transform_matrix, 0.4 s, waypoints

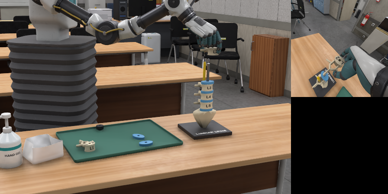R 715 -271 349, 20 30 -93, 86 -51 2, 33, tips 15 14 124, 15 81 125, 6 44 63, -10 42 56, -22 41 51. Base. Camera 751 -1818 575, -17 95 -26, 98 18 1
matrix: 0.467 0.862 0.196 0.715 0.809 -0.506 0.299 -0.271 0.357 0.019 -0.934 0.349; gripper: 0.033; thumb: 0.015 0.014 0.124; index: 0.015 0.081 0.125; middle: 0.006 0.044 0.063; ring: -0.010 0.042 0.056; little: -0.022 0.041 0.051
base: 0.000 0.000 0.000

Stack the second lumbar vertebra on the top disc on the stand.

matrix: 0.475 0.858 0.198 0.698 0.804 -0.514 0.298 -0.219 0.357 0.017 -0.934 0.332; gripper: 0.018; thumb: 0.015 0.026 0.123; index: 0.016 0.069 0.124; middle: 0.006 0.045 0.063; ring: -0.011 0.042 0.056; little: -0.021 0.041 0.052
